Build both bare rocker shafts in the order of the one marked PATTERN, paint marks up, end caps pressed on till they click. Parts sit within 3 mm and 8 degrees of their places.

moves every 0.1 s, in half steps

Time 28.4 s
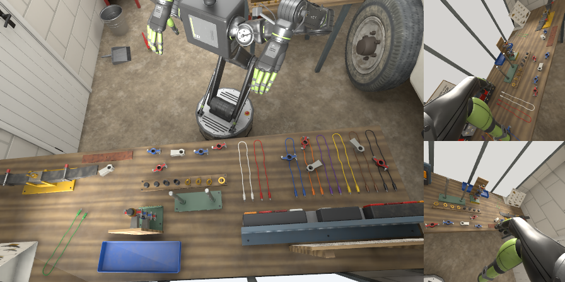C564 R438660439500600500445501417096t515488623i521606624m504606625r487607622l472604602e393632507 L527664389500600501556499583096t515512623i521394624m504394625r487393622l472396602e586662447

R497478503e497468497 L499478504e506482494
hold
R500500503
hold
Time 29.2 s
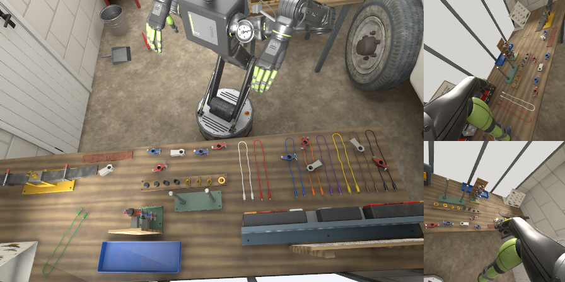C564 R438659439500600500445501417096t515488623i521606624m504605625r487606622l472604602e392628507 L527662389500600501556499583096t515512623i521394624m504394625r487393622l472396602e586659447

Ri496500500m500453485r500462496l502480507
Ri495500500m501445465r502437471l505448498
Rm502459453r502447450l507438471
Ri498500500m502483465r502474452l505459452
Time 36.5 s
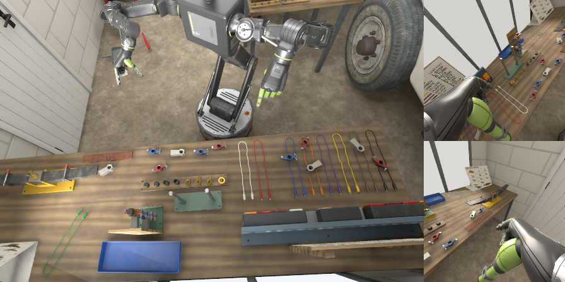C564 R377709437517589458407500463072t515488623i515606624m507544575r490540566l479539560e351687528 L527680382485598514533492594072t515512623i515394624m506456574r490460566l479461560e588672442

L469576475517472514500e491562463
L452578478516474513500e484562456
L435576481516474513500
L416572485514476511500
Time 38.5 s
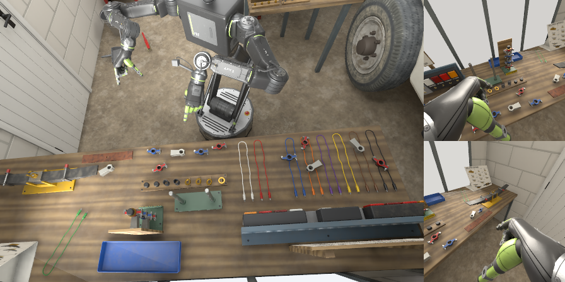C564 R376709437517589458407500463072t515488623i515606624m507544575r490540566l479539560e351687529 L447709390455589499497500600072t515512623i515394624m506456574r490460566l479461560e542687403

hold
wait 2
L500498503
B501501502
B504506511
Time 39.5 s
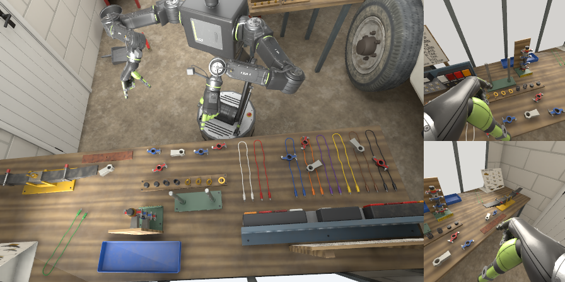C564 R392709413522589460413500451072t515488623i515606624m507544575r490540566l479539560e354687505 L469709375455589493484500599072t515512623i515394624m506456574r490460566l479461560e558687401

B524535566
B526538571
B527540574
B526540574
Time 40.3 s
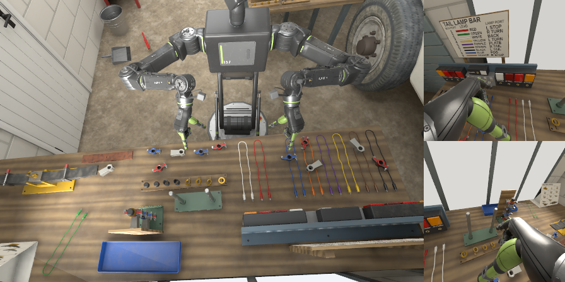C564 R463709352536589473440500420072t515488623i515606624m507544575r490540566l479539560e390687421 L548709349462589475445500584072t515512623i515394624m506456574r490460566l479461560e619687409

B516522541
B511515528
B506508515
hold
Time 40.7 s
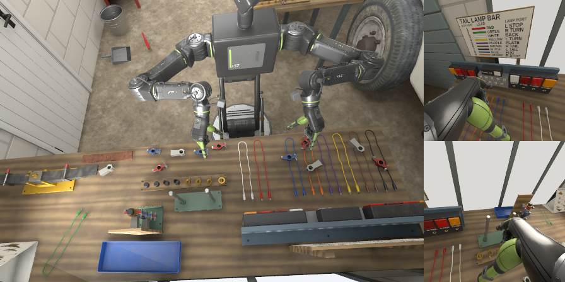C564 R478709345538589476446500416072t515488623i515606624m507544575r490540566l479539560e403687405 L563709348464589473439500580072t515512623i515394624m506456574r490460566l479461560e631686414

hold
hold
hold
hold
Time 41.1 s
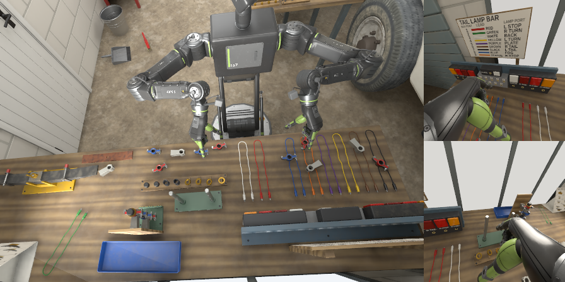C564 R477709346538589475446500416072t515488623i515606624m507544575r490540566l479539560e403687405 L562709349464589473440500580072t515512623i515394624m506456574r490460566l479461560e631687414

hold
hold
hold
hold
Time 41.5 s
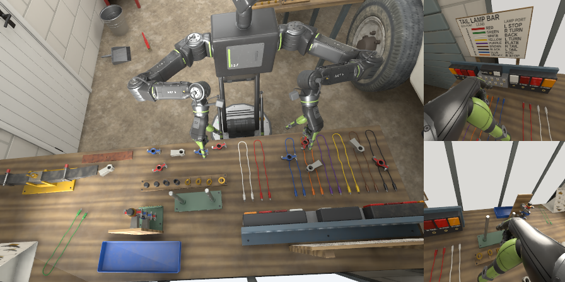C564 R477709345538589475446500416072t515488623i515606624m507544575r490540566l479539560e403687405 L562709349464589473440500580072t515512623i515394624m506456574r490460566l479461560e631687414

hold
R503520497500502500500t500511501i500489501 L521510501
R506544491500506500500 L545526500
R508568486500508500500t500514501i500487501 L569540501
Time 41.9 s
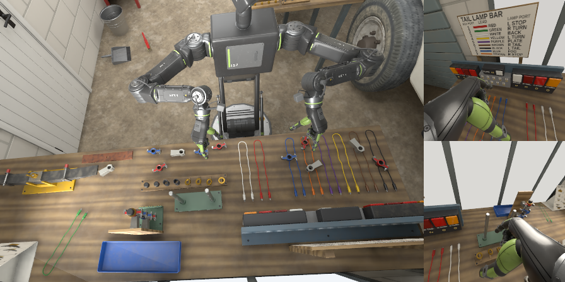C564 R478715344538589474443500418057t515498624i515595625m507544575r490540566l479539560e404690404 L569713348464589473440500580072t515512623i515394624m506456574r490460566l479461560e634688418

R510584482500510500500t500512500i500487500 L585550502
R511594480499512501500t500513500i500487500e517542486 L593554502
R511598480499512501500t500502500i500499500e520544486 L595556501
R510598479499510499500t500511500i500491500m500500498r500500498l500500499e524546487 L593554499
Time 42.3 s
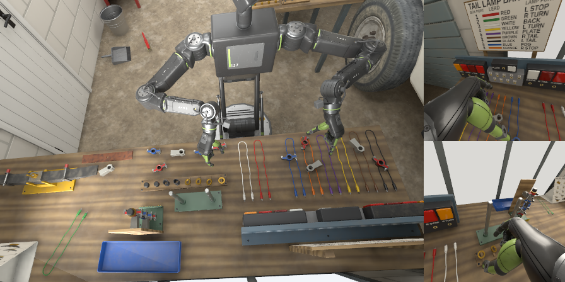C564 R480737339535589472437500422041t515509625i515585625m507544575r490540566l479539560e407699401 L589725348464589473440500580072t515512623i515394624m506456574r490460566l479461560e643693435

R508600477499512499500t500504500i500496500m500500499r500500499e527548487 L593554499499498499500
R507598479500512500500t500503500e530548487 L588552499
R508596480500512500500t500504499i500494499e531548488 L581548501
R508592480499510501500t500501500i500501500m500500501r500500501l500500501e532546490 L565538502
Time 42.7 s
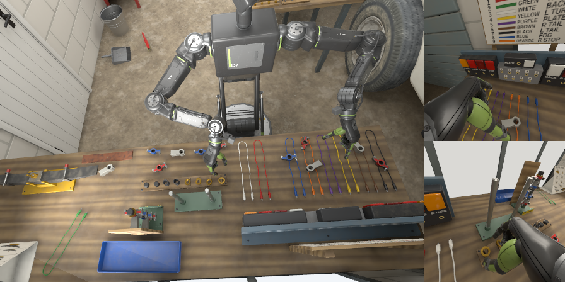C564 R483759333533589469430500428030t515516624i515576625m507544574r490540565l479539559e414709399 L608737347464589472439500579072t515512623i515394624m506456574r490460566l479461560e647694448

R508580483499510501500e530540493 L544524501
R504564487499508499500t500498500e528534494 L521510501
R501544490499506499500e520524497 L503500503
R500522497
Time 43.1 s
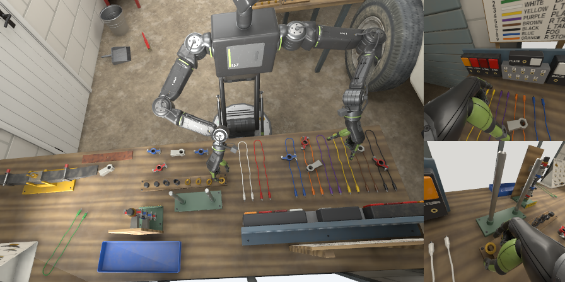C564 R484772330531589467427500432033t515514624i515580625m507544574r490540566l479539560e419717398 L612739347464589472439500579072t515512623i515394624m506456574r490460566l479461560e648694451

hold
hold
R499496501
hold
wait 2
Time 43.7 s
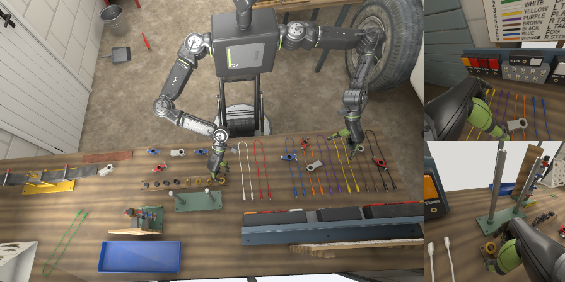C564 R484772330531589467427500432033t515514624i515580625m507544574r490540566l479539560e420717398 L612739347464589472439500579072t515512623i515394624m506456574r490460566l479461560e648693451

R496496501 L496494501
hold
R497496503 L497496503
hold
hold
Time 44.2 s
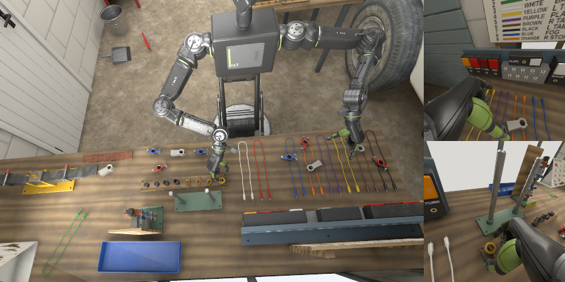C564 R484772330531589467427500432033t515514624i515580625m507544574r490540566l479539560e419717398 L612739347464589472439500579072t515512623i515394624m506456574r490460566l479461560e648693451

R490528490t500503500i500498500
R483554480t500507500i500494500m500500498r500500498l500500498
R487552487t500502500i500498500m499500500r500501500l501500500
R493534499t500506500i500495500m500500499r500500499l500500499
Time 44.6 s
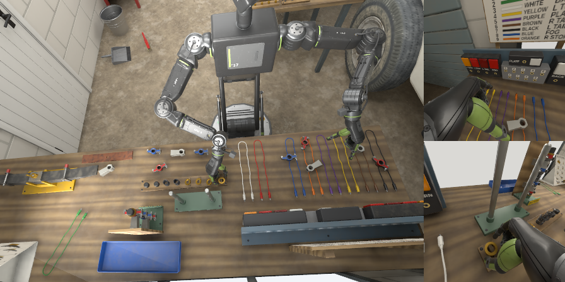C564 R482780327531589467427500432026t515518624i515576625m506544573r490540565l479539559e421721399 L612739347464589472439500579072t515512623i515394624m506456574r490460566l479461560e648693451

R497518503t500504500i500495500m500500501r500500501l500500501
R499506501e504498496
R499500501t500503500i500495500
Rt500503500i500495500
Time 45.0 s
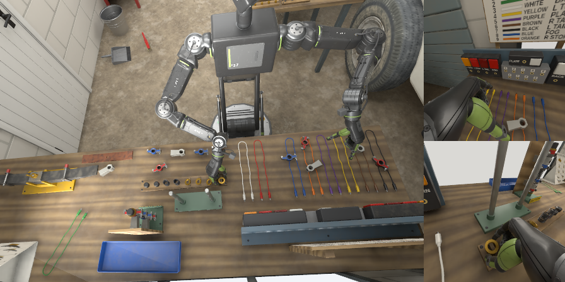C564 R482783327531589466427500432020t515522624i516571625m506544574r490540566l478539560e421721399 L612739347464589472439500579072t515512623i515394624m506456574r490460566l479461560e648694451

Rt500504500
Rt500504500i499500500
Rt500503499i500496499l501500499
Rt500507498i501491498m500500497r500500497l501500498
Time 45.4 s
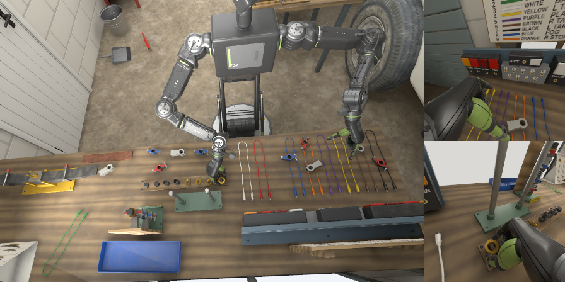C564 R482783327531589467427500432017t515525624i515569626m506544574r490540566l479539560e421721399 L612739347464589472439500579072t515512623i515394624m506456574r490460566l479461560e648694451

Rt500508498i501489497l501500497
R497500503m500500497r500500497
Rt501510498m500500497r500500497l501500497
Rm500500497r500500497
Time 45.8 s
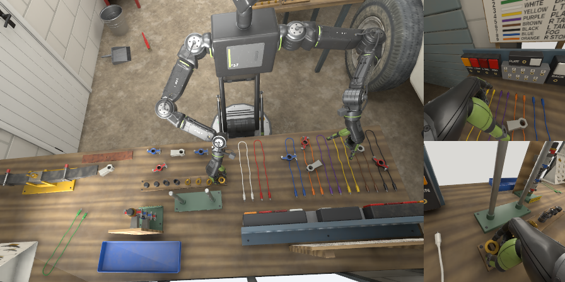C564 R481783327531589467426500432016t515524624i515567625m506544571r490540562l479539556e421721399 L612739347464589472439500579072t515512623i515394624m506456574r490460566l479461560e648694451

Rm500500497r500500497l500500498
Rm500500497r500500497l500500498
R499490501
R499476501t500510498m500500497r500501498l500501498
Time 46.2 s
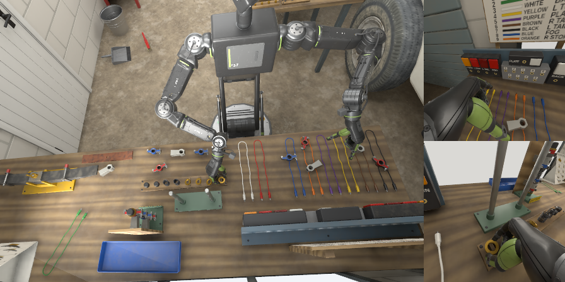C564 R481783327531589467426500432016t515524624i515567625m507544567r490540559l479540554e421721399 L612739347464589472439500579072t515512623i515394624m506456574r490460566l479461560e648694451

R497454497
R494432494m500500497r500501498l500501498
R491414492e489456489
R490402487
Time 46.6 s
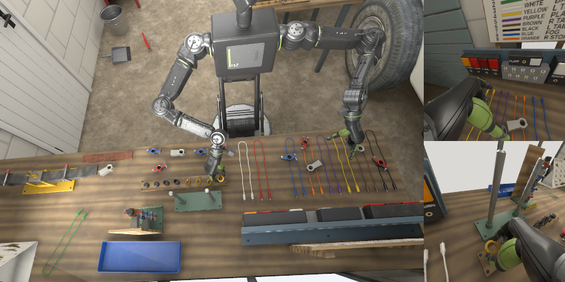C564 R481769326531589466426500432016t515524624i515567625m507544563r491541557l479541552e418715398 L612739347464589472439500579072t515512623i515394624m506456574r490460566l479461560e648694451

R486396480m500501499r499502499l500501499
R481398476
R477398475e494450492
R476398473500502500500e493446493
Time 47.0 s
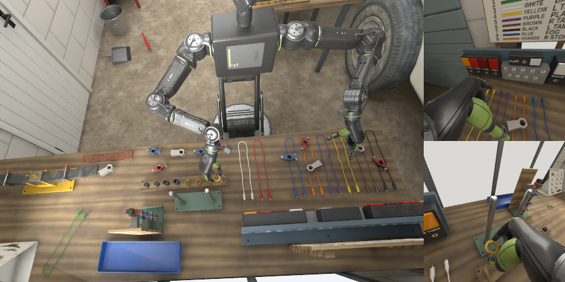C564 R477747321531589467427500432017t515524624i515567625m507545563r490542556l478542551e416705396 L612739347464589472439500579072t515512623i515394624m506456574r490460566l479461560e648693451

R474400475
R477410478
R481424482
R487440487
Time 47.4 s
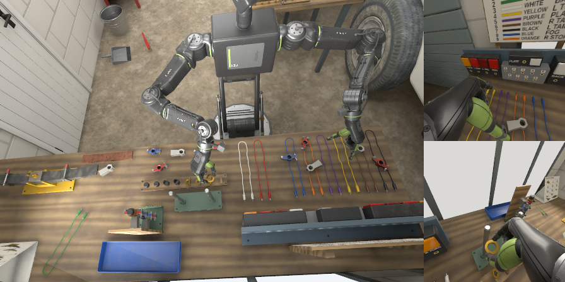C564 R473727315531589466426500433017t515524624i515567625m507545563r490542556l478542551e415696395 L612739347464589472439500579072t515512623i515394624m506456574r490460566l479461560e648694451

R490462493
hold
hold
hold
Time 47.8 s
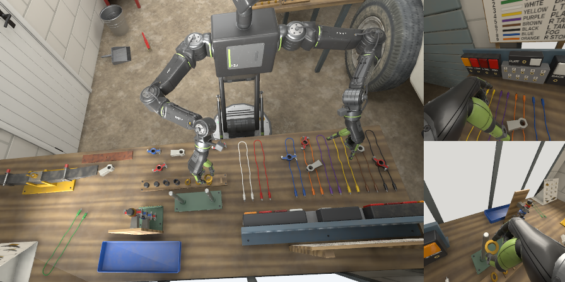C564 R472722314531589466426500432017t515524624i515567625m507545563r490542556l478542551e415694395 L612739347464589472439500579072t515512623i515394624m506456574r490460566l479461560e648694451

R491502472
R488508444e524494484
R488510446e524494484
R491508466e518504490 Le500498497
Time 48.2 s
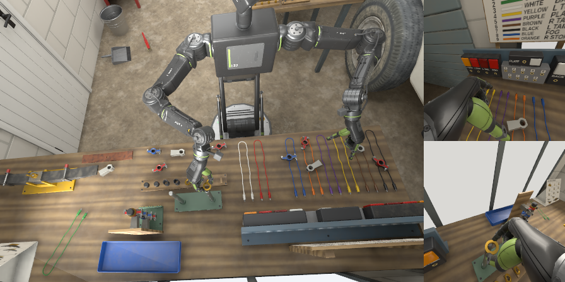C564 R470724305531589467426500432017t515524624i515567625m507545563r490542556l478542551e419693392 L612739347464589472439500579072t515512623i515394624m506456574r490460566l479461560e648694451

R493508485
R497506497
R497508503
R499504501
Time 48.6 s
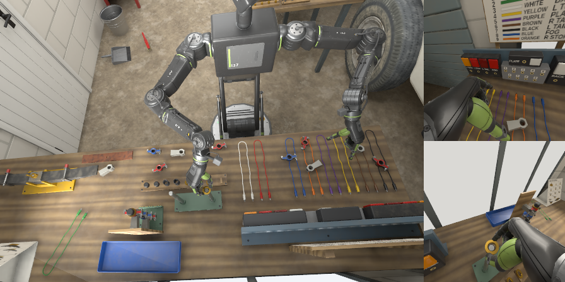C564 R470726303531589466426500432017t515524624i515567625m507545563r490542556l478542551e420694392 L612739347464589472439500579072t515512623i515394624m506456574r490460566l479461560e648693451

R499502501
hold
hold
hold
R497498506
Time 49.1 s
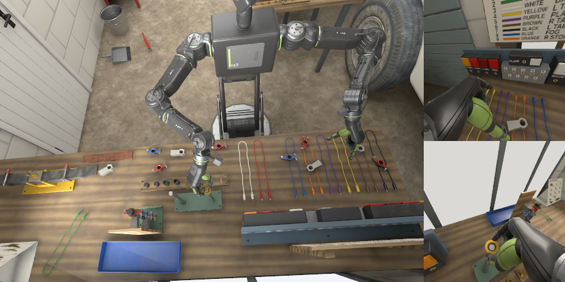C564 R470727303531589466426500433017t515524624i515567625m507545563r490542556l478542551e420695392 L612739347464589472439500579072t515512623i515394624m506456574r490460566l479461560e648693451

R496502504
R497504503
hold
hold
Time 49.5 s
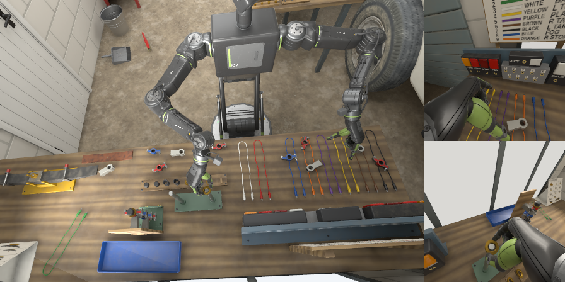C564 R470728303531589466426500433017t515524624i515567625m507545563r490542556l478542551e420695392 L612739347464589472439500579072t515512623i515394624m506456574r490460566l479461560e648693451

hold
hold
hold
R499496501
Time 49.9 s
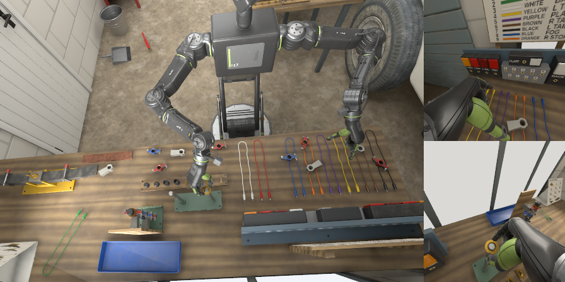C564 R470728303531589466426500433017t515524624i515567625m507545563r490542556l478542551e420695392 L612739347464589472439500579072t515512623i515394624m506456574r490460566l479461560e648693451

hold
hold
hold
R497506503
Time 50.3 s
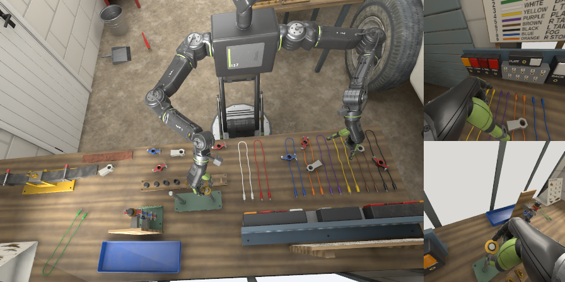C564 R470728303531589466426500433017t515524624i515567625m507545563r490542556l478542551e420695392 L612739347464589472439500579072t515512623i515394624m506456574r490460566l479461560e648693451

R497518503
R496538501
R497556503
R497572503500500500500
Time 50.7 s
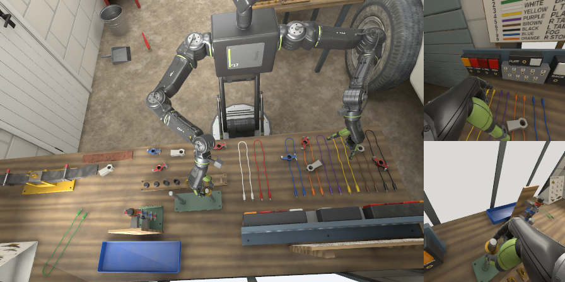C564 R470736303531589466426500433017t515524624i515567625m507545563r490542556l478542551e420699393 L612739347464589472439500579072t515512623i515394624m506456574r490460566l479461560e648693451

R497580503e503530503
R497584503
R497584503t499510498r500501500
R497584503
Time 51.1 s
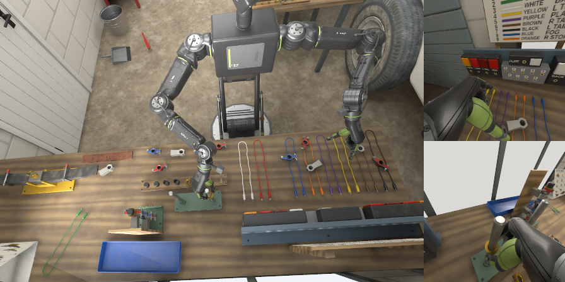C564 R470754303531589467426500432017t515524624i515567625m507545563r490543556l478542551e421707393 L612739347464589472439500579072t515512623i515394624m506456574r490460566l479461560e648694451

R497584503
R497584503e517536503
R497580503e518532501
R497562503e516524501
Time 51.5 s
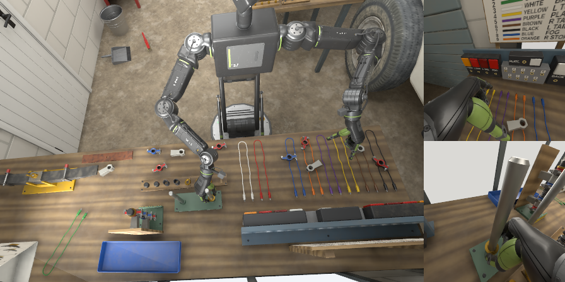C564 R470773303531589467426500433017t514524624i515567625m507545563r490543556l478542551e424715394 L612739347464589472439500579072t515512623i515394624m506456574r490460566l479461560e648694451

R497540503t500508499i501493499e513520501
R497520503t500502500i500498500 L497496503
R497508503t500499500i500501500
Rt500497500i500503500
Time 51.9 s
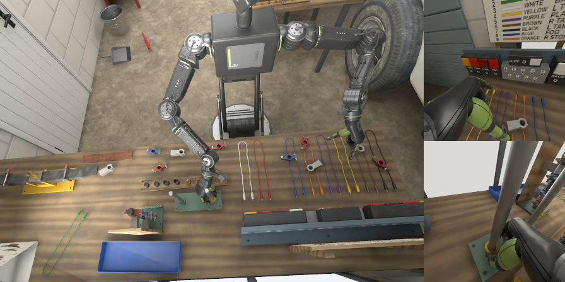C564 R470780303531589466426500433018t514523624i515568625m507545563r490543556l478542551e426718395 L612739347464589472439500579072t515512623i515394624m506456574r490460566l479461560e648694451

Rt500495500i500505500
Rt500495500i500506500m500499505r500498503l500498504
R499498501t501497500m500499506r500499503l500499503
Rm500500506r500498506l501498506
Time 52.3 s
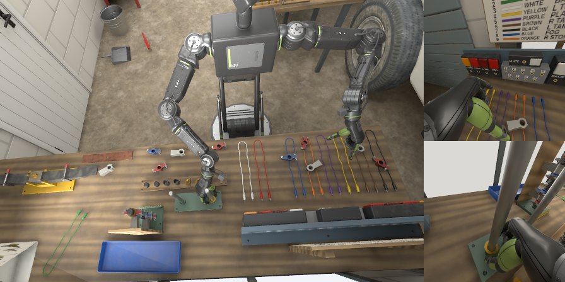C564 R469780303531589466426500433026t514518624i515574625m507544567r490542558l478540553e426718395 L612739347464589472439500579072t515512623i515394624m506456574r490460566l479461560e648694451

R497492503500498500500m500500506l501500503
R494480506m500500505l500500503
R486470514m500499504r500500502l500500502
R476464527r500500502
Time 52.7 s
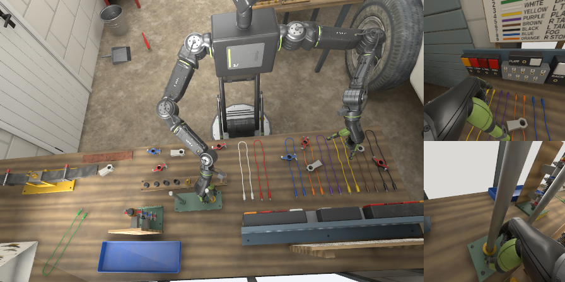C564 R468776304531589467427500432026t515518624i515575625m507544573r490541563l478540557e423717395 L612739347464589472439500579072t515512623i515394624m506456574r490460566l479461560e648694451

R469464543500494500500t500496500i500504500r500500502
R469464557500482500500r500500502l500500501
R474470572500470500500e425474550
R487480582501466499500e428472556
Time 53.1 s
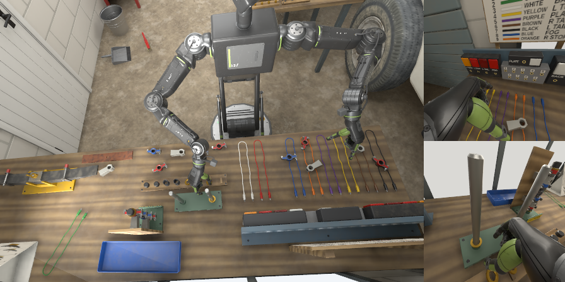C564 R462769316534589470435499424031t514515624i515579625m507543574r490541565l478540559e409712404 L612739347464589472439500579072t515512623i515394624m506456574r490460566l479461560e648693451

R497488589501464499500e435474557
R505494592501462499500l501499501
R512500593501462499500
R518506593501462499500
